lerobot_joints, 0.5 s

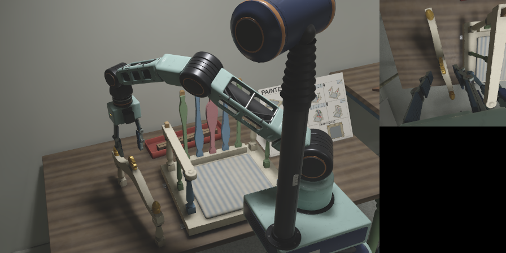R joints -56 51 -28 66 23 68 19, 496 412 256, 0 -1 -100, 17 -99 1, 60. Torso joints 396. Base. Camera -757 575 1169, 79 -24 -56, -32 -95 -5
{"j1.pos": -56.2, "j2.pos": 50.9, "j3.pos": -27.7, "j4.pos": 66.3, "j5.pos": 22.6, "j6.pos": 68.3, "j7.pos": 19.3, "grip.pos": 43, "t1.pos": 395.6, "forward.pos": 0.0, "left.pos": 0.0, "turn_left.pos": 0.0}

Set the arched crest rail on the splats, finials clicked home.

{"j1.pos": -56.1, "j2.pos": 56.3, "j3.pos": -26.9, "j4.pos": 68.2, "j5.pos": 25.2, "j6.pos": 61.4, "j7.pos": 17.8, "grip.pos": 44, "t1.pos": 395.3, "forward.pos": 0.0, "left.pos": 0.0, "turn_left.pos": 0.0}
